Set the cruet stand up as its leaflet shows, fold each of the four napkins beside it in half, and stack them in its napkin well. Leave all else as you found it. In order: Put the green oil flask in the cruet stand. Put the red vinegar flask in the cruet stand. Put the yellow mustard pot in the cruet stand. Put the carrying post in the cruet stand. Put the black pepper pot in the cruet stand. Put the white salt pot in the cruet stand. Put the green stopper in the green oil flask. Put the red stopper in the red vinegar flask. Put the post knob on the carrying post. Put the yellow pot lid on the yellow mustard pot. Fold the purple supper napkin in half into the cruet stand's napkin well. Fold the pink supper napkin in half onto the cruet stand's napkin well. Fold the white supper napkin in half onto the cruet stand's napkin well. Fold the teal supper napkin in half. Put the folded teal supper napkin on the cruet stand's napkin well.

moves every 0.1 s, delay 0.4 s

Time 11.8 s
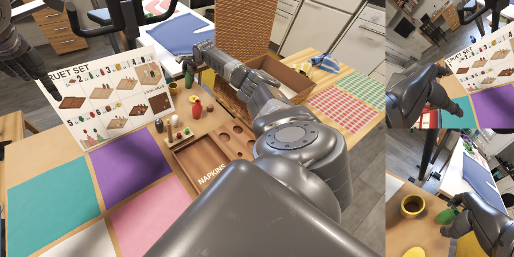C553 R500636438500600500457500590056t515513625i524585626m506584625r490540565l478539559e552581349 L416566332500600499572500430096t515512623i521394624m504394625r487393622l472396602e403555253 E454552

Rt500504500i500495500m500495500
Ri500495500m500495500l500500499
Rt500504500i500495500m500495500
Rt500504500i500495500m500495500
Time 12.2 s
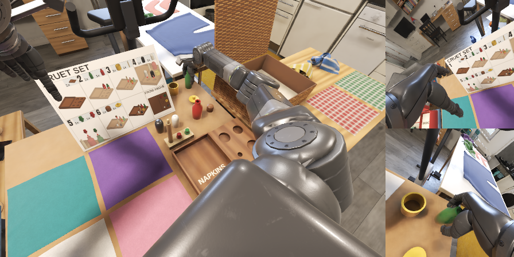C553 R500638437500600500458500591054t515513625i524582626m506582625r490540566l479539560e552581349 L416566332500600499572500430096t515512623i521394624m504394625r487393622l472396602e403555253 E454552

Rt500504500i500494500m500495500
Rt500504500i500494500m500495500
Rt500504500i500499500m500495500
Rt500505499i500497499m500498499
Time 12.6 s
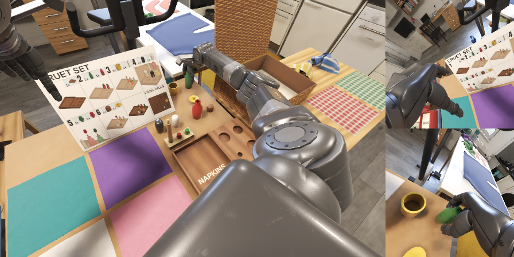C553 R500638437500600500457500591044t515517625i524577626m506576625r490540566l479539560e552581349 L416566332500600499572499430096t515512623i521394624m504394625r487393622l472396602e403555253 E454552

Rt501514497i499493498m500495498r500500497l500501498
Rt501520495i499489498m500491497l501500497
Rt501516496i499492498m500493497r500500497l501501497
Rt501516496i499490498m500492497r500500497l501501498
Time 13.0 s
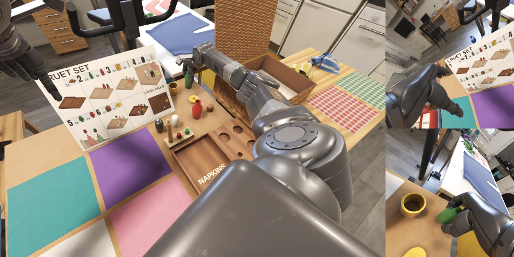C553 R500638437500600500457500591037t515519625i524572626m506572626r490540566l479539559e552581349 L416566332500600499572499430096t515512623i521394624m504394625r487393622l472396602e403555253 E454552

R500498499m500492498r500500497l501500498
Rr500500497l500500498
hold
Rr500500497l500500498
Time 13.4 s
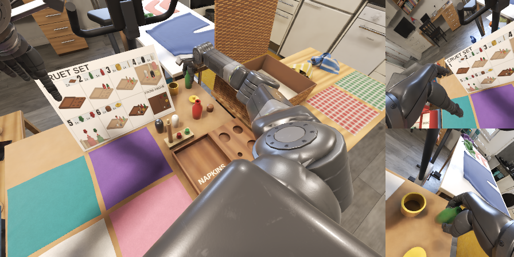C553 R500638437500600500457500591035t515521624i524572625m506571625r490540563l479540556e552581349 L416566332500600499572499430096t515512623i521394624m504394625r487393622l472396602e403555253 E454552

hold
Rr500501497l500501498
R499497498
R499496497
Rt502517497r499501499l500501499
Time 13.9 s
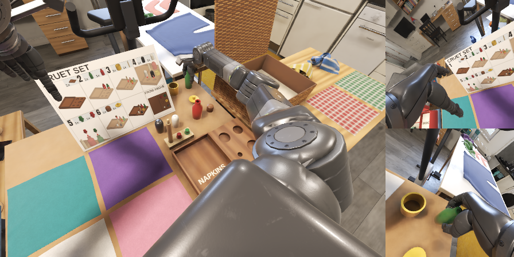C553 R500638438500600500458500591035t515521624i524571625m506571625r490540559l479540554e552581349 L416566332500600499572499430096t515512623i521394624m504394625r487393622l472396602e403555253 E454552

hold
hold
R501489498r500502499
R501480497
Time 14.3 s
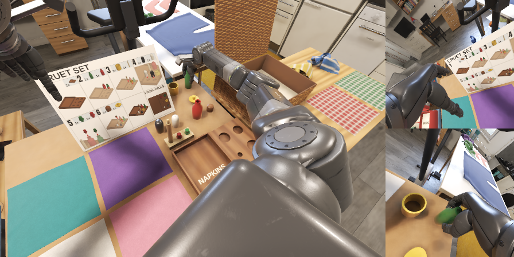C553 R500638437500600500457500590035t515521624i524571625m506571625r490541557l478541552e552581349 L416566332500600499572499430096t515512623i521394624m504394625r487393622l472396602e403555253 E454552

R501471497t502518496m500492497
R502467494t502519495i498490498
R506468489500499500500t502521495i498489498m500490497
R511474482500497500500t502524493i498487497m499490496
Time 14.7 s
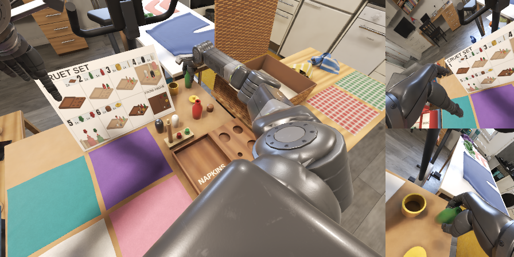C553 R500636437500600500458500591035t515521624i524571625m506571625r490542556l478542551e552581348 L416566332500600499572499430096t515512623i521394624m504394625r487393622l472396602e403555252 E454552

R518484474500496500500t502523494
R523492468500495500500
R525497465499494500500m500490497
R525497464499493500500
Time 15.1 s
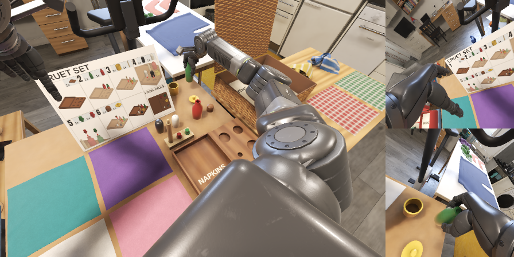C553 R502624434500600501457499590034t516521624i524572625m506570625r490543556l478542551e558577349 L416566332500600499572499430096t515512623i521394624m504394625r487393622l472396602e403555253 E454552

R525497463500493500500
R525498463500494501500
R525498463499494500500
R526498463499494500500
